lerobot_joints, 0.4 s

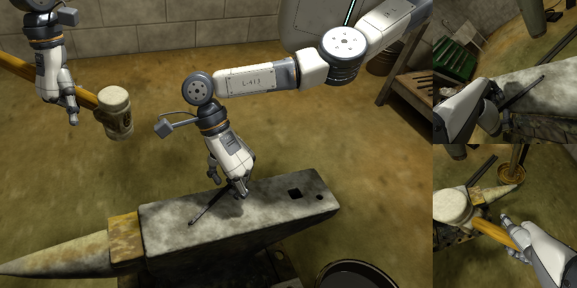R joints 76 51 -66 46 89 -85 2, 501 -365 109, -46 30 -84, 87 -1 -48, 0, tips 63 97 78, 21 32 76, 5 30 63, -11 29 57, -27 33 62. L joints 69 -21 -92 36 46 -103 133, 478 -45 5, 0 -1 -100, -28 -96 1, 12, tips 17 -28 107, 18 -66 107, 6 -43 74, -10 -40 66, -22 -39 60. Torso joints 458. Camera 850 93 539, -64 -29 -71, -47 88 6
{"right_j1.pos": 75.7, "right_j2.pos": 50.8, "right_j3.pos": -66.1, "right_j4.pos": 45.6, "right_j5.pos": 89.2, "right_j6.pos": -85.2, "right_j7.pos": 2.1, "right_grip.pos": 0, "right_thumb_x.pos": 63.0, "right_thumb_y.pos": 97.1, "right_thumb_z.pos": 78.4, "right_index_x.pos": 21.2, "right_index_y.pos": 32.4, "right_index_z.pos": 75.9, "right_middle_x.pos": 5.1, "right_middle_y.pos": 30.0, "right_middle_z.pos": 63.1, "right_ring_x.pos": -11.1, "right_ring_y.pos": 29.1, "right_ring_z.pos": 56.6, "right_little_x.pos": -26.9, "right_little_y.pos": 32.8, "right_little_z.pos": 62.3, "left_j1.pos": 68.7, "left_j2.pos": -21.2, "left_j3.pos": -91.5, "left_j4.pos": 36.1, "left_j5.pos": 46.4, "left_j6.pos": -103.1, "left_j7.pos": 133.1, "left_grip.pos": 12, "left_thumb_x.pos": 17.1, "left_thumb_y.pos": -27.8, "left_thumb_z.pos": 106.7, "left_index_x.pos": 17.7, "left_index_y.pos": -65.8, "left_index_z.pos": 107.4, "left_middle_x.pos": 6.2, "left_middle_y.pos": -43.5, "left_middle_z.pos": 74.4, "left_ring_x.pos": -10.2, "left_ring_y.pos": -40.1, "left_ring_z.pos": 66.5, "left_little_x.pos": -21.7, "left_little_y.pos": -39.1, "left_little_z.pos": 60.0, "t1.pos": 457.7}

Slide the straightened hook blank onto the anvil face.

{"right_j1.pos": 75.5, "right_j2.pos": 51.3, "right_j3.pos": -65.0, "right_j4.pos": 45.1, "right_j5.pos": 91.1, "right_j6.pos": -85.4, "right_j7.pos": 1.0, "right_grip.pos": 0, "right_thumb_x.pos": 64.5, "right_thumb_y.pos": 95.9, "right_thumb_z.pos": 79.3, "right_index_x.pos": 21.6, "right_index_y.pos": 30.7, "right_index_z.pos": 66.2, "right_middle_x.pos": 5.6, "right_middle_y.pos": 33.5, "right_middle_z.pos": 57.2, "right_ring_x.pos": -11.7, "right_ring_y.pos": 31.9, "right_ring_z.pos": 50.0, "right_little_x.pos": -27.1, "right_little_y.pos": 33.7, "right_little_z.pos": 58.7, "left_j1.pos": 68.2, "left_j2.pos": -21.5, "left_j3.pos": -91.7, "left_j4.pos": 35.4, "left_j5.pos": 46.1, "left_j6.pos": -102.4, "left_j7.pos": 133.1, "left_grip.pos": 13, "left_thumb_x.pos": 17.2, "left_thumb_y.pos": -27.3, "left_thumb_z.pos": 106.0, "left_index_x.pos": 17.7, "left_index_y.pos": -65.9, "left_index_z.pos": 107.3, "left_middle_x.pos": 6.1, "left_middle_y.pos": -43.5, "left_middle_z.pos": 74.5, "left_ring_x.pos": -10.2, "left_ring_y.pos": -40.1, "left_ring_z.pos": 66.6, "left_little_x.pos": -21.4, "left_little_y.pos": -39.1, "left_little_z.pos": 60.1, "t1.pos": 458.2}
